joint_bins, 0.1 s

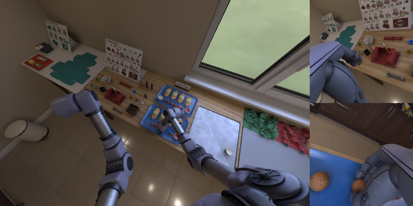R joints 10 2 76 37 -96 -104, 391 -188 24, 0 0 -100, -25 97 0, 27, tips 15 24 124, 22 66 125, 5 66 125, -12 41 61, -27 39 55. L joints 37 -18 97 -18 -96 -2, 608 166 390, 0 0 -100, -100 0 0, 96, tips 15 12 123, 26 -105 124, 5 -106 125, -16 -106 122, -40 -102 103. Torso joints 758. Base. Camera 219 -28 913, 44 -20 -88, -42 -91 0

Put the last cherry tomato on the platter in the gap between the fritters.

127 128 134 129 124 131 112 128 128 128 128 130 128 128 129 128 128 127 129 128 128 130 128 128 128 128 128 128 255 128 128 128 128 128 128 128 128 128 128 128 128 128 128 128 128 128 128 128
